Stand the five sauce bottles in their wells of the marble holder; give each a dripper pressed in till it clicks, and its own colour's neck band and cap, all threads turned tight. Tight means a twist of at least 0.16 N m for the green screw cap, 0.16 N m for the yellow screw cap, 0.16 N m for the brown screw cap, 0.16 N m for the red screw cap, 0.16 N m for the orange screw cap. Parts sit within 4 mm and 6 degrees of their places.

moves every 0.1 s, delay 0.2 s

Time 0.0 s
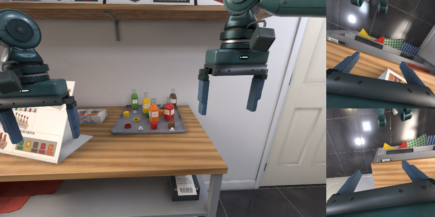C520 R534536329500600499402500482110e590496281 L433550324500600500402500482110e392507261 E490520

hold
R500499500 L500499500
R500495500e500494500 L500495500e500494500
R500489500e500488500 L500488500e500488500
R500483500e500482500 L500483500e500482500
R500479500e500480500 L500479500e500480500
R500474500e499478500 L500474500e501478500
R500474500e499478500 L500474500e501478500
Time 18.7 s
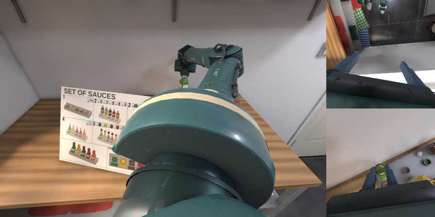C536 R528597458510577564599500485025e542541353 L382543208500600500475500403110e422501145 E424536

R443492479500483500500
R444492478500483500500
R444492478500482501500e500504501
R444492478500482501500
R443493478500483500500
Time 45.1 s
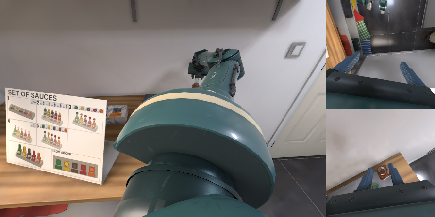C536 R550603461514577563598500478042e543544353 L382543208500600500475500403110e422501145 E424536

R500512500
R499508500
hold
hold
R501500500500500500475
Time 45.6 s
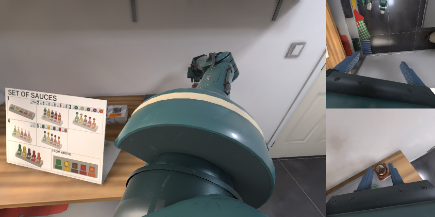C536 R550609461515577562597500477042e540546354 L382543208500600500475500403110e422501145 E424536

hold
R500500500
hold
hold
hold
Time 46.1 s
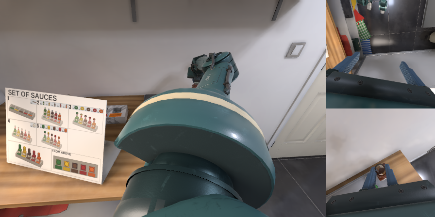C536 R550609461515577563597500477025e540546354 L382543208500600500475500403110e422501145 E424536

hold
R500500500500500500490
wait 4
R500490500
R499480499
R495475498500498500500
R487476496501495500500
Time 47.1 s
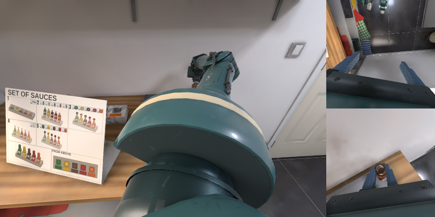C536 R550606461515577562597500477024e540546354 L382543208500600500475500403110e422501145 E424536

R473481492501491500500e518490490
R459486488501488500500
R448491485500485501500
R444494484500484500500
R442495483500484500500
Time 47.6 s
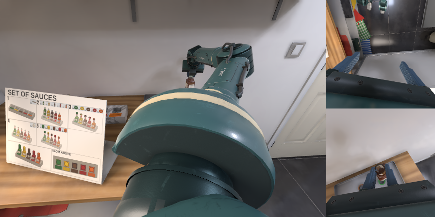C536 R537597457507576564600499490024e547540350 L382543208500600500475500403110e422501145 E424536

R442496482500484500500
R442496481500483501500e500500501
R442496482500483501500e498504502
R442496482500484501500
R442496481500484500500
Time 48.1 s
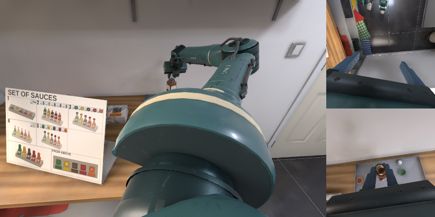C536 R507595448488577563598500520024e549536348 L382543208500600500475500403110e422501145 E424536

R443496481500483500500
R443496481500483500500
R442496481500483500500
R442496480500484500500
R443496481501484500500
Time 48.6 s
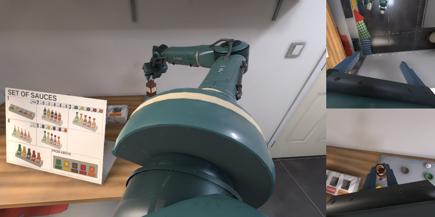C536 R477593438470577556588500547024e544538351 L382543208500600500475500403110e422501145 E424536

R444496480501484501500
R443495480500484501500
R443495480500484500500
R443496480500483500500
R444496480500483501500
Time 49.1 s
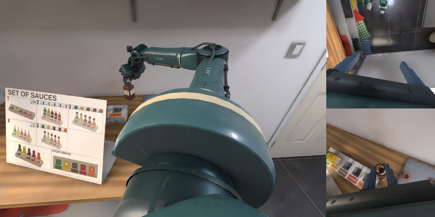C536 R448592428455577545571500571024e533542357 L382543208500600500475500403110e422501145 E424536

R444496480500484501500
R444496480501484500500
R444497480501484500500e458508505
R445498480500484501500
R451501482500486501500
